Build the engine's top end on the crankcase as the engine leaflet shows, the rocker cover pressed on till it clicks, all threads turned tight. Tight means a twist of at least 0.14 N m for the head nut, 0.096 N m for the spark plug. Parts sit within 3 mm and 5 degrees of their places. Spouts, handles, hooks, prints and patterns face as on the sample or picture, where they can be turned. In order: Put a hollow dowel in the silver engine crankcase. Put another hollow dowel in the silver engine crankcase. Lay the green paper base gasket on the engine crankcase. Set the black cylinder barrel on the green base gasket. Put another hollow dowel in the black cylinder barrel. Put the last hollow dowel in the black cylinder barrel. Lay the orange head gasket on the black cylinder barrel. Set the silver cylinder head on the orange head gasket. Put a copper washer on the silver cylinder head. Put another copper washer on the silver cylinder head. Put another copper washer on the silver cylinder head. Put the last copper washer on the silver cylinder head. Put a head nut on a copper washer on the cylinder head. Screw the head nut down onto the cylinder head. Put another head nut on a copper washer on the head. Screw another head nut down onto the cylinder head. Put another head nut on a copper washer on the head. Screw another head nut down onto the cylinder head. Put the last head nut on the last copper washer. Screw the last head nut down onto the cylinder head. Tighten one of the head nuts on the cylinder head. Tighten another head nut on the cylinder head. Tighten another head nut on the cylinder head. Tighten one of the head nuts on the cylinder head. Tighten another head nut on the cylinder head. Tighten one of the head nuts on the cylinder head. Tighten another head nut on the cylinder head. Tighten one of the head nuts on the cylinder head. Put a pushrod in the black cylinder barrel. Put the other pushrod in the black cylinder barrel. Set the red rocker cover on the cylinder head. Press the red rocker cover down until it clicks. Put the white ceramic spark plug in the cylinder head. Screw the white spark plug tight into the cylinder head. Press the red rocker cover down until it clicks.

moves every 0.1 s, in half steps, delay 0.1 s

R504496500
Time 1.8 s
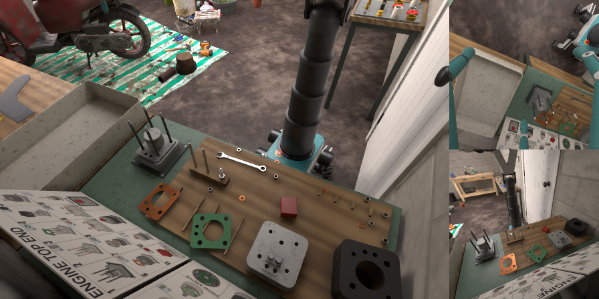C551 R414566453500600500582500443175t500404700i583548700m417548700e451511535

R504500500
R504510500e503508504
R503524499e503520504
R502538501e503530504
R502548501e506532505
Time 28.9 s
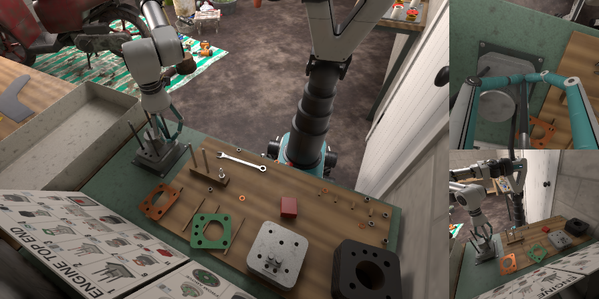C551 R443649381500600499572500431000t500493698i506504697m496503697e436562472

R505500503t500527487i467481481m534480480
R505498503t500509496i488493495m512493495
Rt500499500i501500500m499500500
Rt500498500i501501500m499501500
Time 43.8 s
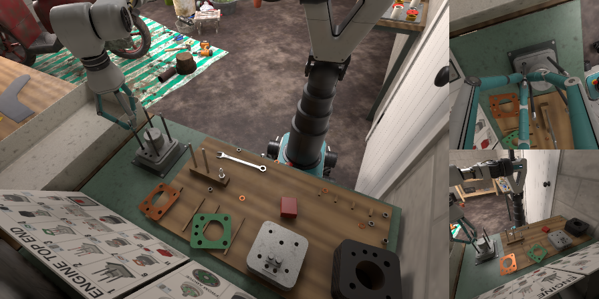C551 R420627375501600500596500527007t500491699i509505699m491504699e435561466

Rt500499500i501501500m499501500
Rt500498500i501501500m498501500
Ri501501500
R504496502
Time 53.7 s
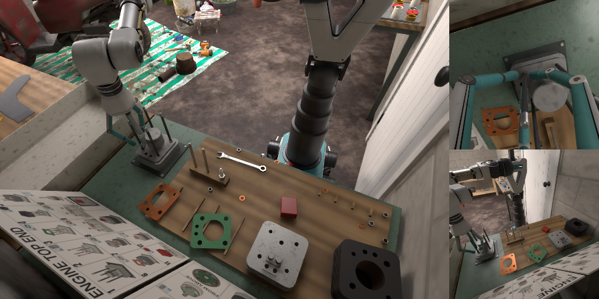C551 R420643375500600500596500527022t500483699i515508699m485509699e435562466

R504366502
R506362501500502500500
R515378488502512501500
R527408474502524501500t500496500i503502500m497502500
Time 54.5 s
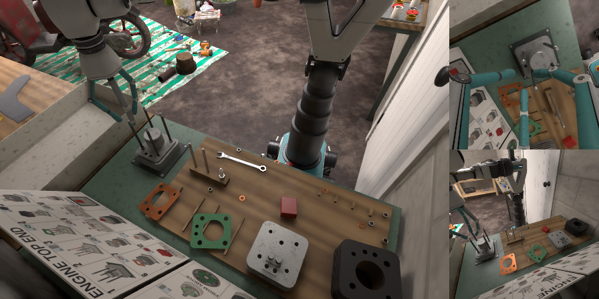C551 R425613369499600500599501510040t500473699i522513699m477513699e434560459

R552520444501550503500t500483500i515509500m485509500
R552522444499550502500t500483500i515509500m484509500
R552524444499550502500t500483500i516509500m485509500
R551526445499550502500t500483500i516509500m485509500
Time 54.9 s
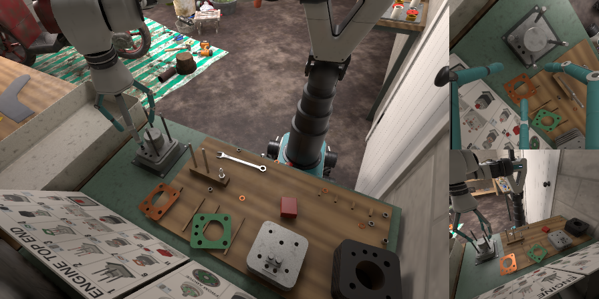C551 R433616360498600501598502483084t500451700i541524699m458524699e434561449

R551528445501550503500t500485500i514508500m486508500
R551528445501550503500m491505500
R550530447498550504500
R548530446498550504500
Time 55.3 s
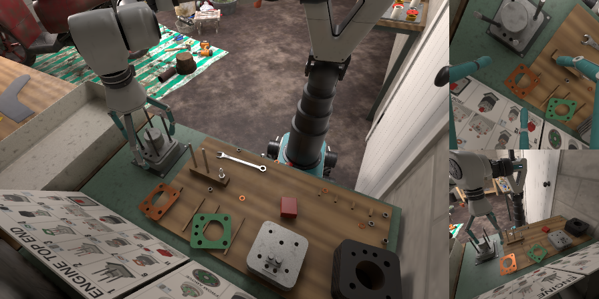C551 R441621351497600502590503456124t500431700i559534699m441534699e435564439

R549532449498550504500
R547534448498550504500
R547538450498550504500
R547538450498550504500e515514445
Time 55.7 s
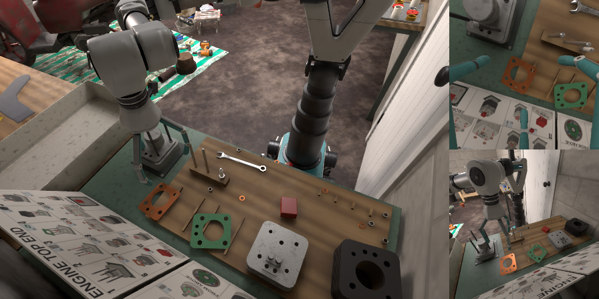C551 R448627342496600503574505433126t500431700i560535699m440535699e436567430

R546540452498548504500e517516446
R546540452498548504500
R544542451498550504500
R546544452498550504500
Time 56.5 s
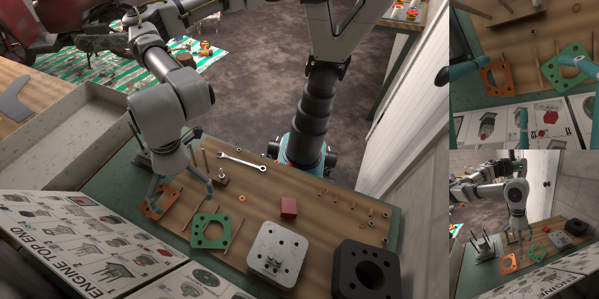C551 R462641325494600504526506404126t500431700i560535699m440535699e443574411

R540538458498542504500
R532530465498536504500
R523518478
R512508490497512501500
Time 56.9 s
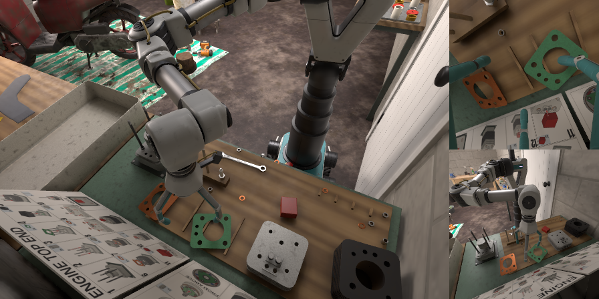C551 R468648318493600505502505400126t500431700i560535699m440535699e448578403

hold
hold
hold
R503514499
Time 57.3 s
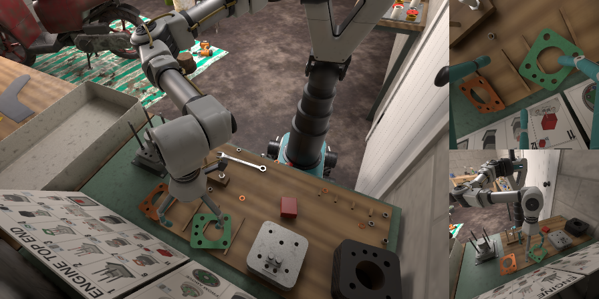C551 R469649317493600504496504400126t500431700i560535699m440535699e449579402

R505532498
R505546498
R505546498
R510532498e505508494
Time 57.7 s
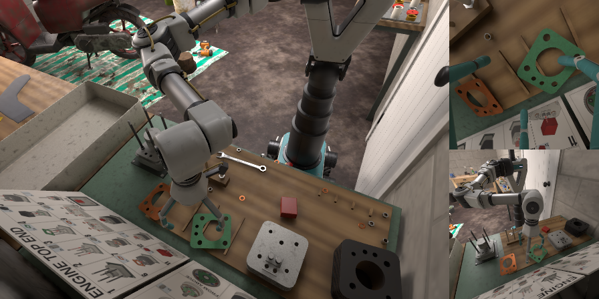C551 R469654316493600504496504400126t500431700i560535699m440535699e450581402

R517518498e506504492
R522506496
R526500493
R526498493
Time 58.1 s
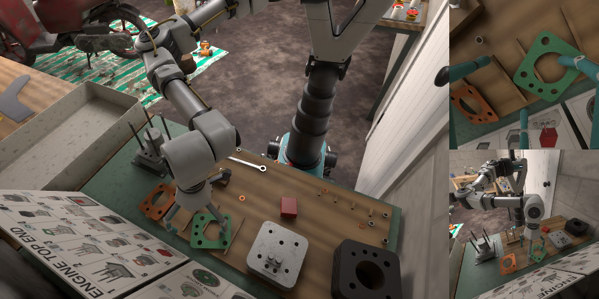C551 R471658316493600504496504400126t500431700i560535699m440535699e451582401

R526498493
R525496495
R522496496
R517496498
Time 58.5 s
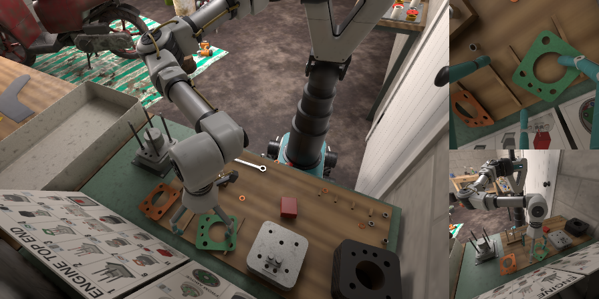C551 R475658314493600504496504400126t500431700i560535699m440535699e452583399

hold
R504484500
R505470496
R519460476496500495500
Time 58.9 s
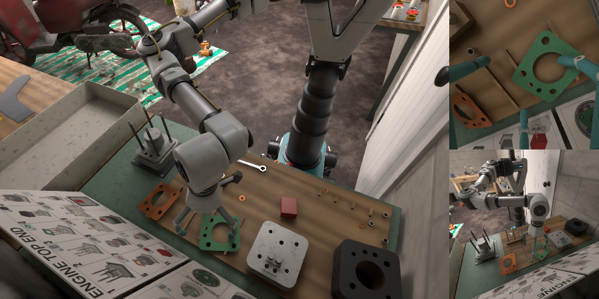C551 R477658314493600504496504400126t500431700i560535699m440535699e453583398

R538462454494500490500
R544470446493500487500
R541478452494500490500
R528484467
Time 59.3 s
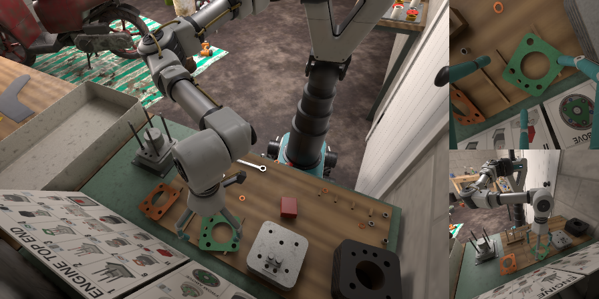C551 R481652308497600502496502400126t500431700i560535699m440535699e455581394

R517490484497500496500
hold
hold
hold
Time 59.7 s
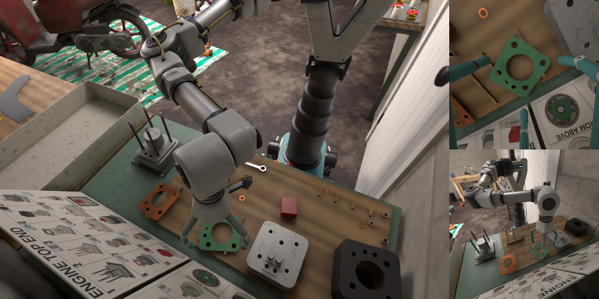C551 R484651304500600500496500400126t500431700i560535699m440535699e457581392

R501510503500504500500t500502500i499499500m501499500
R501522503501506498500t500503500i495497500m504497500
R501536503501506498500t500501500i499499500m501499500
R501542503501504498500
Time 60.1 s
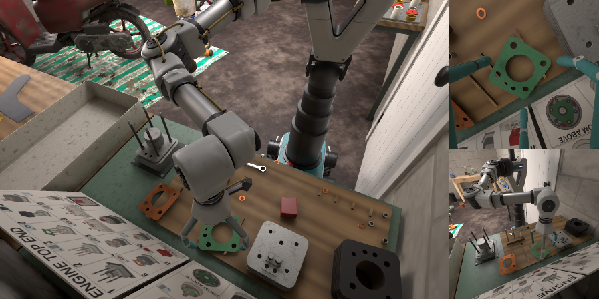C551 R484653304501600500494500400121t500433700i557533699m442533699e457582392

R504538502m499501500
R504528502
R504516502
Re499496497
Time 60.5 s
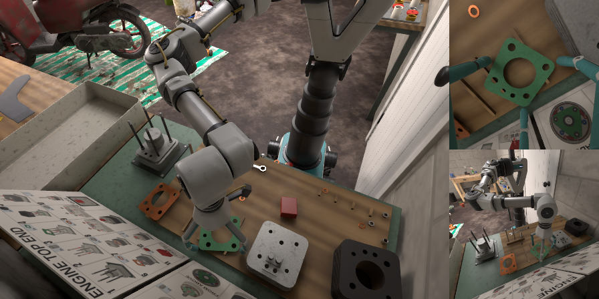C551 R484659304501600501493501400123t500432700i559534699m442534699e458585392

R502500501
Rt500503500i497498500m503499500
Rt500505500i495497500m504498500
Ri495497500m504497500
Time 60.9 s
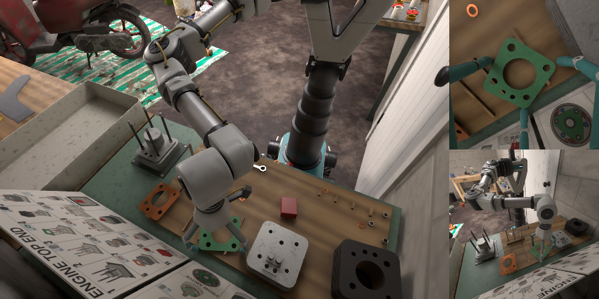C551 R484660304501600501493501400120t500434700i557533699m443533699e458584392

Rt500505500i496498500m504497500
Rt500503500i495497500m504497500
hold
hold
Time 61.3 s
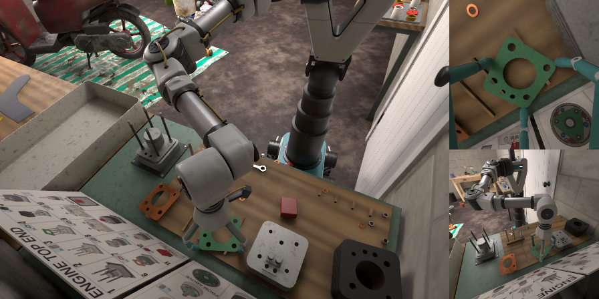C551 R484660304501600501493501400115t500436699i555531699m444532699e458584392

Ri496498501m504498501
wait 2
R502488501
R502476501
R501450503
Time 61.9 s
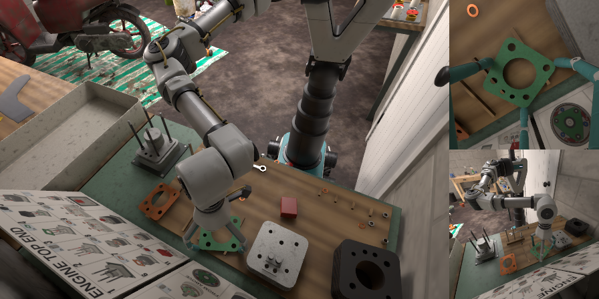C551 R484659304501600501493501400114t500436699i554531700m445532700e458584392

R496428512500496500500t500503500i497498500m504497500
R478412538500484500500t500503500i497498500m503498500
R457408565500470500500t500503500i497498500m503498500
R455426569500470500500t500501500i502501500m499501499
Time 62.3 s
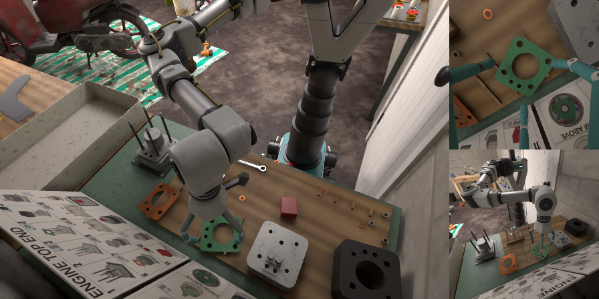C551 R482648307501600500498500400104t500440699i549528700m450529700e455581393

R469456547t500499500
R489482521502490501500t500499500
hold
hold
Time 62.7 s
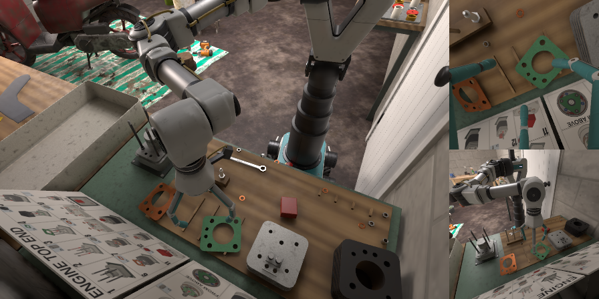C551 R477642314501600500509500400107t500440699i551530700m448530699e449577401

hold
R511504492500504500500t500495500i504503500m496502500
R519512481500508500500t500492500i507504500m493504500
R533526463499516502500
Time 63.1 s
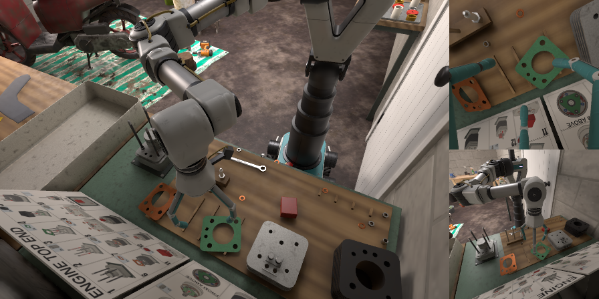C551 R478642313501600501509501400112t500437700i554531700m446531699e449577401

R541536452499520502500
R541536452499520502500
R534528461497516501500
R522516475497510501500
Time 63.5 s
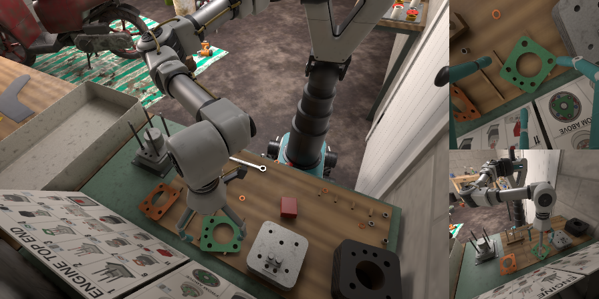C551 R483647306500600501498501400122t500433699i558533700m442534699e455579394

hold
hold
hold
hold
R502512501499502502500
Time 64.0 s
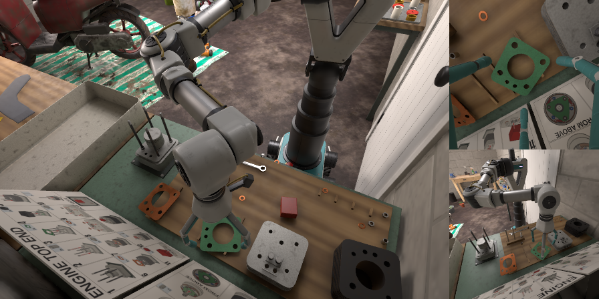C551 R485649304500600500495500400122t500433699i558533700m442534699e457581391

R502528501
R503546499
R503554499500502500500
R502548501
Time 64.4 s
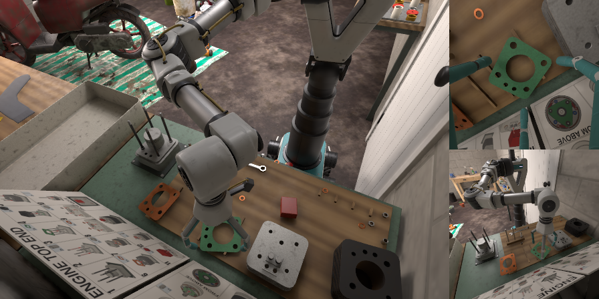C551 R485654303500600500494500400122t500433699i558534700m442534699e457583391

R502536501
hold
R504508502
hold
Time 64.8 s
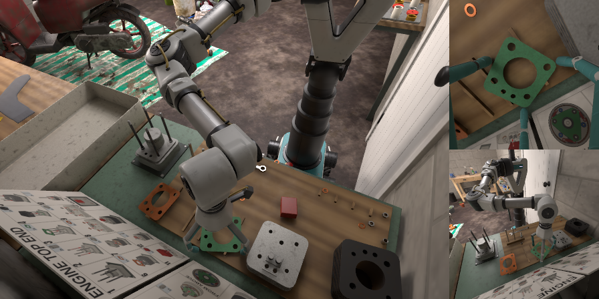C551 R485660303500600500494500400122t500433699i558533700m442534699e458586392

Rt500503500i499499499m503498500
Rt500505500i497498499m505497500
Rt500505500i496498500
Rt500505500i496498500m504498500
Rt500503500i495497500m505497500
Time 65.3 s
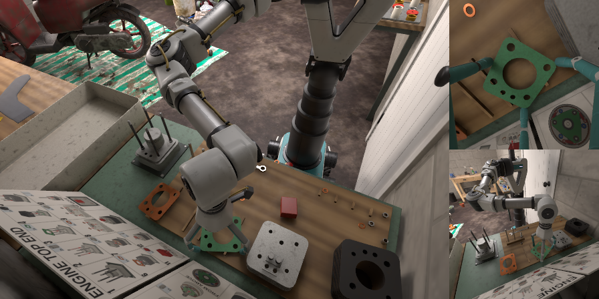C551 R485660303500600500494500400116t500436699i556532699m445532699e458586392

Rt500502500
Rt500503500i495497500m505497500
Rt500504500i496498500
hold
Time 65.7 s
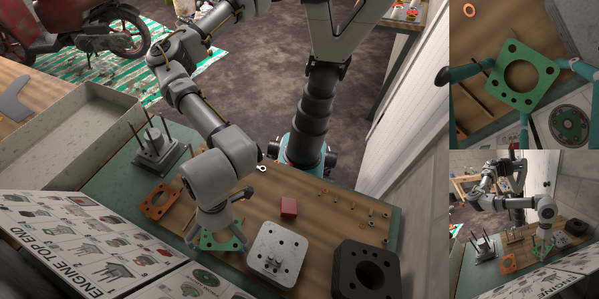C551 R485660303500600500494500400106t500439699i551529699m449529699e458586392

Ri499500500
Ri501500500m500500501
hold
Rm499500500
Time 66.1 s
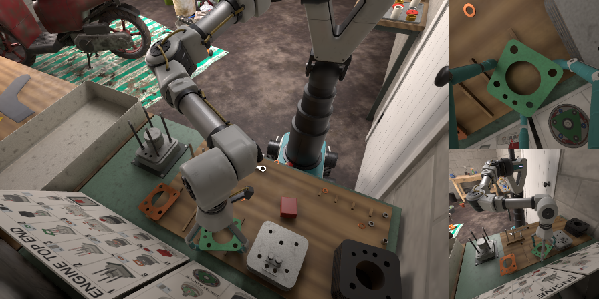C551 R485660303500600500494500400101t500442699i549528699m451528699e458586392

Rt500499500
hold
Ri501501500m499501500
Rt500498500i502502500m498501500
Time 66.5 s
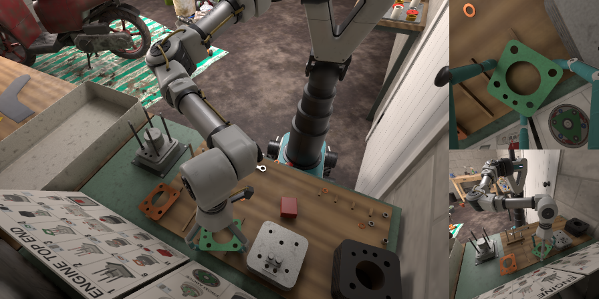C551 R485660303500600500494500400102t500442699i549528699m450528699e458586392

Rt500497500i504502500m497502500
Rt500497500i504502500m497502500
hold
hold
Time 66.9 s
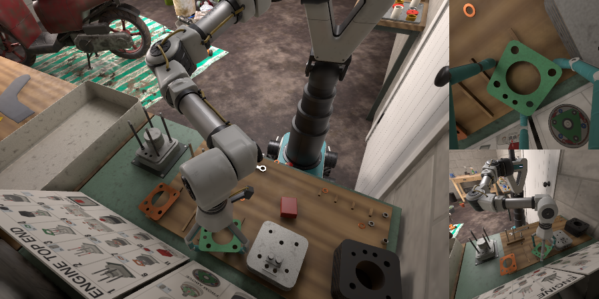C551 R485660303500600500494500400109t500439699i553530699m448530699e458586392

Rt500497500i502502500m497502500
hold
hold
hold
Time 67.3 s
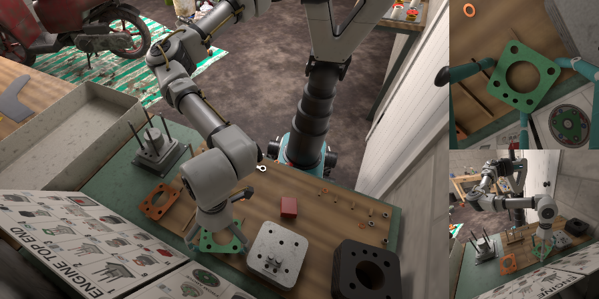C551 R485660303500600500494500400115t500436699i555532699m445532699e458586392

Rt500497500i503501500m497502500
R501496503
R498496504i503501500m498501500
Rt500499500
